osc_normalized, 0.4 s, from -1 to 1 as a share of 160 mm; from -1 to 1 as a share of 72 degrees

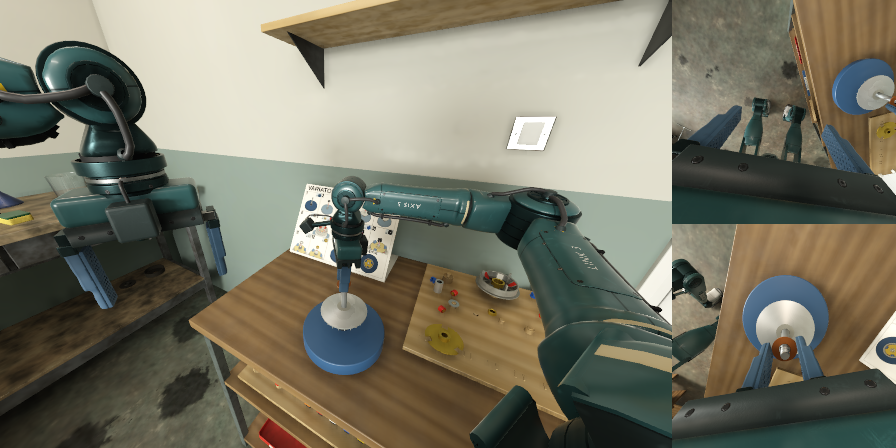R 461 -267 179, 2 5 -100, 91 -41 0, 32. L 416 24 333, 0 0 -100, 0 -100 0, 110. Base. Head -30 25. Camera 109 -46 517, 79 -45 -42, -50 -87 0

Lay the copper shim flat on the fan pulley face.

[-0.003, -0.006, 0.013, 0.081, -0.039, 0.000, 0.59, 0.000, 0.000, -0.002, 0.000, 0.000, 0.000, -1.00, 0.000, 0.000, 0.000, 0.000, 0.000]
